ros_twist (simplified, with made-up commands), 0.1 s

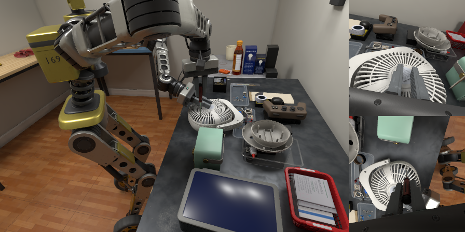R 393 -220 941, 0 0 -100, -100 10 0, 14. L 451 -159 843, 74 -55 -38, -60 -80 0, 16. Base. Camera 179 -799 1271, 16 81 -57, 97 -25 -8

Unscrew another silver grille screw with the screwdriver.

right_twist: {linear: {x: 0.001, y: 0.002, z: -0.013}, angular: {x: 0.00, y: 0.00, z: 0.00}}
right_gripper: {position: 0.000}
left_twist: {linear: {x: 0.000, y: 0.000, z: 0.000}, angular: {x: 0.00, y: 0.00, z: 0.00}}
left_gripper: {position: 0.016}
cmd_vel: {linear: {x: 0.000, y: 0.000}, angular: {z: 0.00}}
